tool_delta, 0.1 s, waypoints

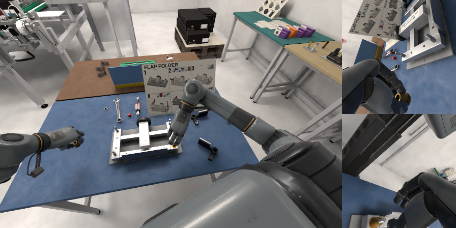R 21 526 300, -25 97 -2, -35 -11 -93, 31, tips 17 23 124, 26 70 125, 6 71 125, -13 40 66. L -415 536 278, -26 93 25, -69 0 -72, 11, tips 16 -31 123, 25 -59 125, 6 -59 124, -13 -41 60. Base. Head -27 50. Camera 657, 0 77 64, 100 0 0

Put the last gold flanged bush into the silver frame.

R500499500501499500501t500500500i500500500m500501500r500500500 L548456471504504510489t501495499i500503499m500501500r500500500
